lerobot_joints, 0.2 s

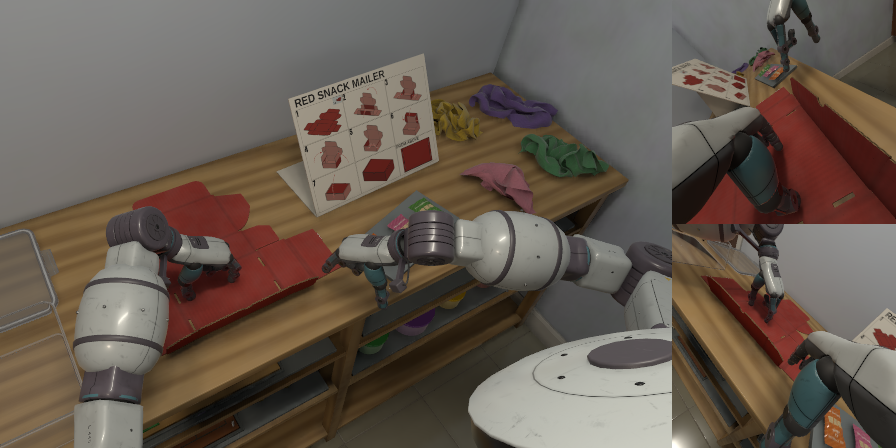R joints 71 57 -54 128 46 -72 40, 619 -166 85, 0 0 -100, 92 39 0, 85, tips 21 -13 152, 22 130 153, 8 55 93. L joints 76 25 -42 75 79 -83 -58, 798 80 23, 1 -1 -100, 0 100 -1, 49, tips 20 -10 153, 20 -105 155, 8 -54 91. Torso joints 460. Base. Camera 115 306 1034, 52 -41 -75, -53 -84 10
{"right_j1.pos": 70.5, "right_j2.pos": 56.9, "right_j3.pos": -54.5, "right_j4.pos": 127.6, "right_j5.pos": 46.0, "right_j6.pos": -71.7, "right_j7.pos": 40.4, "right_grip.pos": 71, "right_thumb_x.pos": 21.4, "right_thumb_y.pos": -13.3, "right_thumb_z.pos": 151.6, "right_index_x.pos": 21.8, "right_index_y.pos": 129.6, "right_index_z.pos": 152.7, "right_middle_x.pos": 8.2, "right_middle_y.pos": 54.7, "right_middle_z.pos": 93.0, "left_j1.pos": 75.9, "left_j2.pos": 24.7, "left_j3.pos": -42.2, "left_j4.pos": 74.8, "left_j5.pos": 79.3, "left_j6.pos": -83.4, "left_j7.pos": -58.3, "left_grip.pos": 41, "left_thumb_x.pos": 20.4, "left_thumb_y.pos": -10.1, "left_thumb_z.pos": 152.8, "left_index_x.pos": 20.5, "left_index_y.pos": -105.1, "left_index_z.pos": 154.7, "left_middle_x.pos": 8.4, "left_middle_y.pos": -54.1, "left_middle_z.pos": 91.2, "t1.pos": 460.3, "forward.pos": 0.0, "left.pos": 0.0, "turn_left.pos": 0.0}

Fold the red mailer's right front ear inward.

{"right_j1.pos": 67.6, "right_j2.pos": 57.3, "right_j3.pos": -56.7, "right_j4.pos": 127.5, "right_j5.pos": 42.3, "right_j6.pos": -68.9, "right_j7.pos": 41.8, "right_grip.pos": 72, "right_thumb_x.pos": 21.3, "right_thumb_y.pos": -13.8, "right_thumb_z.pos": 151.5, "right_index_x.pos": 21.9, "right_index_y.pos": 129.8, "right_index_z.pos": 152.6, "right_middle_x.pos": 8.2, "right_middle_y.pos": 54.7, "right_middle_z.pos": 93.1, "left_j1.pos": 75.6, "left_j2.pos": 24.4, "left_j3.pos": -42.5, "left_j4.pos": 73.8, "left_j5.pos": 79.1, "left_j6.pos": -83.0, "left_j7.pos": -59.1, "left_grip.pos": 39, "left_thumb_x.pos": 21.1, "left_thumb_y.pos": -11.7, "left_thumb_z.pos": 153.1, "left_index_x.pos": 21.1, "left_index_y.pos": -104.7, "left_index_z.pos": 155.0, "left_middle_x.pos": 8.5, "left_middle_y.pos": -54.2, "left_middle_z.pos": 90.4, "t1.pos": 459.1, "forward.pos": 0.0, "left.pos": -0.1, "turn_left.pos": 0.0}
